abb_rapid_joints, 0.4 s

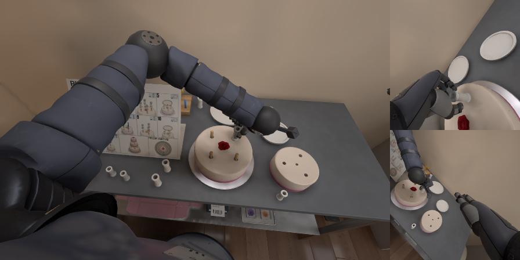R joints 125 76 -100 121 102 -69 13, 444 -263 414, 0 1 -100, 83 56 1, 29, tips 55 104 74, 27 143 97, 4 154 102, -18 145 98, -40 123 85. L joints 91 12 -115 95 52 -87 101, 543 56 139, -4 26 -96, -97 -23 -2, 20, tips 15 -22 124, 15 -70 126, 7 -45 64, -10 -43 56, -22 -41 51. Torso joints 692. Base. Head 25 53. Camera 117 31 665, 55 26 -80, 42 -91 0
T_ROB_R: MoveAbsJ [124.9,76.5,-99.6,121.5,102.1,-69.5,13.4], vmax, fine, tool0;
T_ROB_R: g_MoveTo 29.5;
T_ROB_R: Set_thumb [55.5,103.9,74.4];
T_ROB_R: Set_index [26.5,143.1,97.0];
T_ROB_R: Set_middle [4.1,153.7,101.9];
T_ROB_R: Set_ring [-17.6,144.7,97.7];
T_ROB_R: Set_little [-40.2,122.8,85.0];
T_ROB_L: MoveAbsJ [90.8,11.6,-114.8,95.5,52.5,-86.8,101.2], vmax, fine, tool0;
T_ROB_L: g_MoveTo 20.1;
T_ROB_L: Set_thumb [14.5,-22.3,124.3];
T_ROB_L: Set_index [15.0,-69.9,125.5];
T_ROB_L: Set_middle [6.7,-44.9,63.8];
T_ROB_L: Set_ring [-9.8,-42.5,56.4];
T_ROB_L: Set_little [-21.7,-41.3,51.3];
Set_torso [691.8];
Set_base [0.0,0.0,0.0];
Set_head [25.0,52.9];

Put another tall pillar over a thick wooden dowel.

T_ROB_R: MoveAbsJ [125.3,76.3,-100.1,121.5,102.2,-69.4,13.5], vmax, fine, tool0;
T_ROB_R: g_MoveTo 30.1;
T_ROB_R: Set_thumb [55.9,103.7,74.4];
T_ROB_R: Set_index [26.5,143.2,96.9];
T_ROB_R: Set_ring [-17.4,144.8,97.8];
T_ROB_R: Set_little [-40.1,122.6,85.1];
T_ROB_L: MoveAbsJ [95.5,15.7,-113.5,99.6,54.6,-86.1,97.7], vmax, fine, tool0;
T_ROB_L: g_MoveTo 28.6;
T_ROB_L: Set_thumb [14.5,-16.8,124.2];
T_ROB_L: Set_index [15.1,-77.8,125.4];
T_ROB_L: Set_middle [5.7,-43.3,73.5];
T_ROB_L: Set_ring [-9.8,-40.5,63.4];
T_ROB_L: Set_little [-21.7,-40.2,56.3];
